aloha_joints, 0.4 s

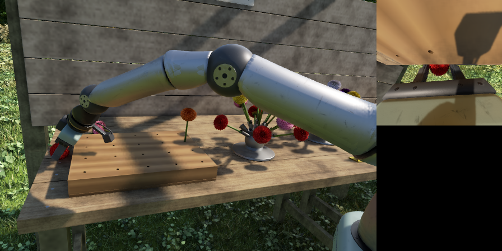R joints -13 65 -8 49 9 28 151, 871 146 25, 62 9 -78, -48 83 -28, 52. Torso joints 422. Base. Camera 205 537 349, 49 -82 -30, -84 -53 8
[-0.233, 1.137, -0.134, 0.856, 0.161, 0.484, 2.634, 0.47, 0.422, 0.000, 0.000, 0.000]

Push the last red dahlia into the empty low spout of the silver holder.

[-0.233, 1.145, -0.135, 0.844, 0.162, 0.485, 2.635, 0.44, 0.422, 0.000, 0.000, 0.000]
